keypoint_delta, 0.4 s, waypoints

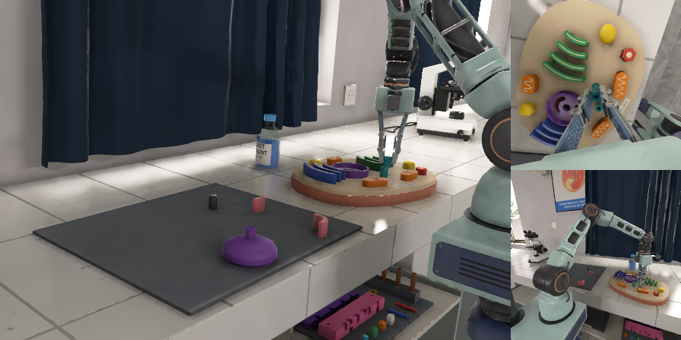R 372 306 1392, 1 100 0, 95 -1 -30, 18. Base. Camera 400, 1 25 97, 100 -5 0

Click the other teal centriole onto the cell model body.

R501503501517500495483500506 B500500500
